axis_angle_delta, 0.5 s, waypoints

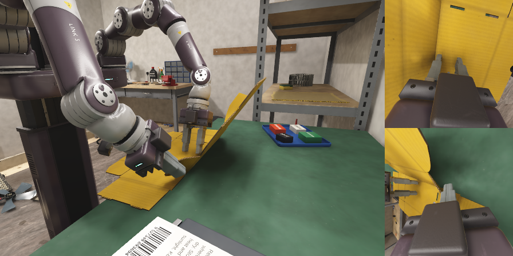R 586 -166 906, 32 58 -75, 41 -80 -44, 0. L 532 14 879, 1 -35 -94, -100 -3 0, 36. Base. Camera 796 -506 1126, -43 85 -29, 90 44 -2

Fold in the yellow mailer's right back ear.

right position: -3.8 5.5 1.5; rotation: -0.31 0.39 -0.87 18.3
left position: -0.1 0.0 -0.8; rotation: -0.61 0.74 0.28 0.3; gripper: 3.6
base: 0.0 0.0 0.0
